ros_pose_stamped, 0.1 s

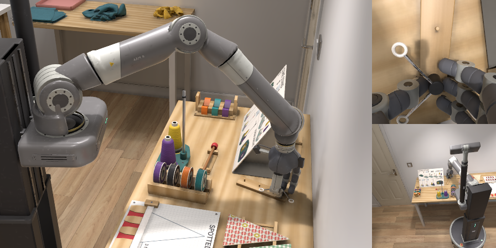R 731 94 37, 6 9 -99, 51 85 11, 17, tips 0 -20 175, 30 15 176, 0 21 179, -30 15 176. Base. Camera 416 -1146 1010, 0 86 -51, 100 1 1
pose: {position: {x: 0.7309, y: 0.0941, z: 0.0373}, orientation: {x: 0.266, y: 0.962, z: 0.052, w: 0.017}}
gripper: {position: 0.0174}
thumb: {thumb_x: 0.0000, thumb_y: -0.0196, thumb_z: 0.1749}
index: {index_x: 0.0303, index_y: 0.0145, index_z: 0.1763}
middle: {middle_x: 0.0000, middle_y: 0.0211, middle_z: 0.1786}
ring: {ring_x: -0.0303, ring_y: 0.0149, ring_z: 0.1763}
base: {forward: 0.0000, left: 0.0000, turn_left: 0.000}

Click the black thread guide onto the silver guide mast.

pose: {position: {x: 0.7310, y: 0.0942, z: 0.0431}, orientation: {x: 0.266, y: 0.962, z: 0.052, w: 0.017}}
gripper: {position: 0.0029}
thumb: {thumb_x: 0.0000, thumb_y: -0.0140, thumb_z: 0.1722}
index: {index_x: 0.0303, index_y: 0.0143, index_z: 0.1762}
middle: {middle_x: 0.0000, middle_y: 0.0126, middle_z: 0.1762}
ring: {ring_x: -0.0303, ring_y: 0.0148, ring_z: 0.1761}
